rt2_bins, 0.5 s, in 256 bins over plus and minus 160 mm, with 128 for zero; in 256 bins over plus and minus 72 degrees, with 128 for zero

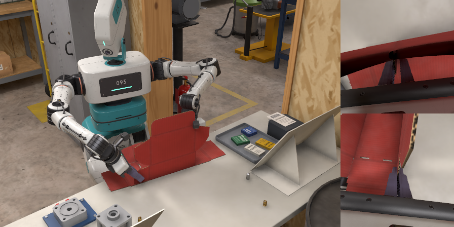R 613 -81 852, -9 58 -81, 100 5 -7, 3. L 552 168 836, 9 0 -100, 2 -100 1, 13. Base. Camera 1782 -432 1812, -81 34 -49, 39 92 -2

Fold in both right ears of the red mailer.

0 128 128 128 128 128 128 245 128 128 128 128 128 128 255 128 128 128
